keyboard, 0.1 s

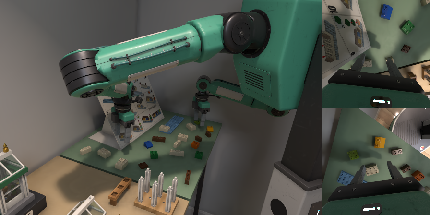R 243 553 1190, 2 100 0, 32 -1 -95, 66. L -127 520 914, 0 100 0, 62 0 -78, 66. Base. Camera 608, 3 38 92, 100 -7 0

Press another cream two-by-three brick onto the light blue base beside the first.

R> a10 f1 w4 q3 L> a22 f9 s3 q5
